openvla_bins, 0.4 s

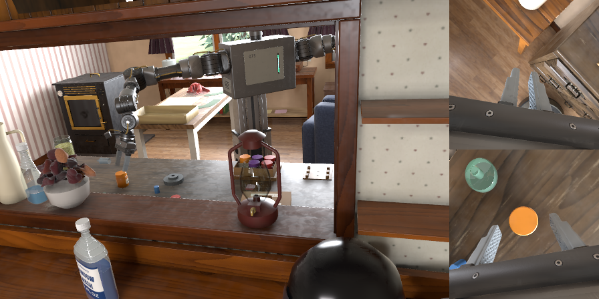R -469 76 1721, -22 97 13, -61 -24 76, 76. L 677 -141 1747, 21 98 -6, -96 19 -21, 16. Camera 753, -10 -92 -37

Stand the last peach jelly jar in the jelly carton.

126 137 127 136 132 116 175 128 128 128 128 128 128 37
